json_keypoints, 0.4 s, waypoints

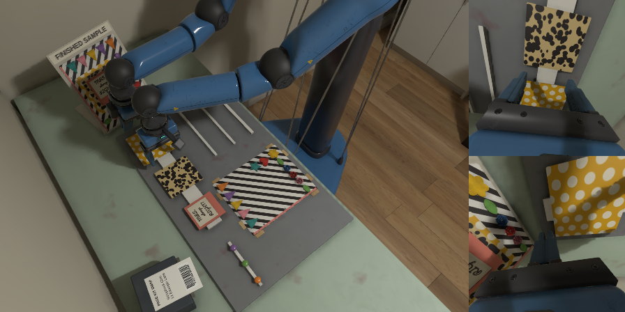R 656 -154 859, 14 -13 -98, -1 99 -14, 4. L 614 3 858, 0 0 -100, 100 1 0, 77. Base. Camera 768 560 1692, -32 -43 -84, -81 59 0
{"right": {"points": [638.8, -138.1, 976.6, 655.9, -166.0, 860.6, 655.6, -142.3, 857.3]}, "left": {"points": [613.7, 2.5, 977.9, 662.0, 2.9, 857.9, 565.5, 2.1, 857.8]}, "base": [0.0, 0.0, 0.000]}

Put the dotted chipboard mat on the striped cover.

{"right": {"points": [637.3, -139.5, 962.8, 654.5, -168.8, 846.9, 654.2, -142.1, 843.2]}, "left": {"points": [613.6, 1.3, 963.3, 662.0, 1.7, 843.3, 565.5, 0.9, 843.3]}, "base": [0.2, 0.1, 0.000]}
